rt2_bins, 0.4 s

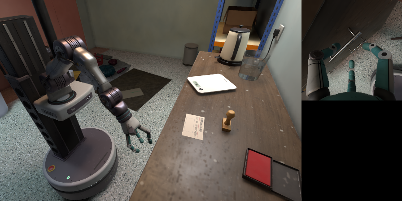R 588 -78 128, 59 -9 -80, -79 -28 -55, 55, tips 0 -35 123, 29 17 123, -29 17 123. Camera 785 -433 654, -33 73 -60, 91 41 -1

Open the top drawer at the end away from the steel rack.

0 128 127 127 130 129 126 138 128 128 128 128 128 128 128 128 128
